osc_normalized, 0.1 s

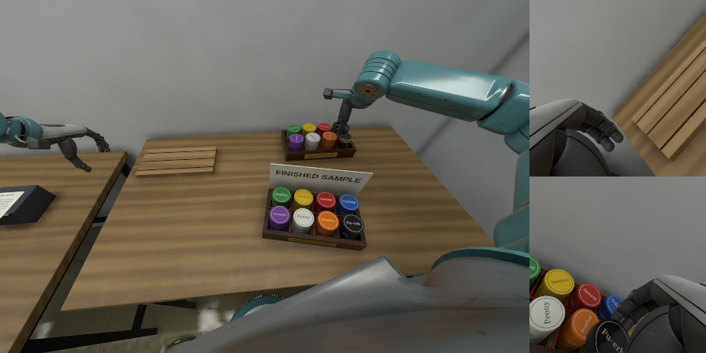R 518 -434 164, 0 0 -100, 77 -64 0, 48, tips 15 15 124, 21 78 125, 4 79 125. L 657 316 143, 0 0 -100, -92 38 0, 65, tips 15 -7 125, 22 -87 125, 4 -86 125. Base. Head -20 51. Camera 139 -26 516, 58 -22 -78, -35 -94 0

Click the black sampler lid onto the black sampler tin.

[0.037, -0.096, -0.014, 0.003, -0.006, -0.115, 0.31, 0.000, 0.000, 0.000, 0.000, 0.000, 0.000, 0.000, 0.000, 0.000, 0.000, 0.000, 0.000, 0.000, 0.000, 0.000, -0.35, 0.000, 0.000, 0.000, 0.000, 0.000, 0.000, 0.000, 0.000, 0.000, 0.000, 0.000, 0.000, 0.000, 0.000]
